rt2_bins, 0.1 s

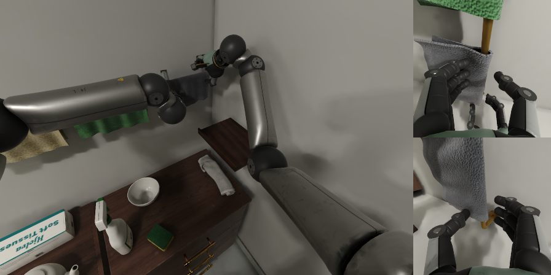R 843 -103 532, 78 25 -58, 53 24 81, 46, tips 0 -32 145, 23 31 147, 0 31 147, -23 31 147. L 763 53 523, 98 11 -15, 15 7 99, 45, tips 0 32 145, 23 -30 146, 0 -30 147, -23 -30 147. Base. Head -8 42. Camera 140 -12 808, 73 -10 -67, -14 -99 0

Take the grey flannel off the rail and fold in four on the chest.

0 129 128 127 128 128 128 164 128 128 128 128 128 128 128 128 128 128 128 128 130 129 128 128 128 128 164 128 128 128 128 128 128 128 128 128 128 128 128 128 128 128 128 128
